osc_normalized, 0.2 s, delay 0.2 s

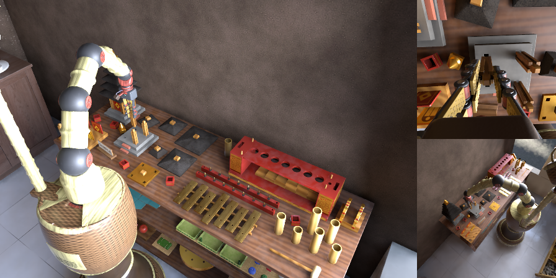R 673 181 162, -1 0 -100, -21 -98 0, 21. Base. Camera -657 -854 1422, 68 29 -67, 37 -93 -2

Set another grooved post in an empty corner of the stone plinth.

[-0.003, 0.000, 0.002, 0.000, 0.000, 0.000, 0.82, 0.000, 0.000, 0.000]
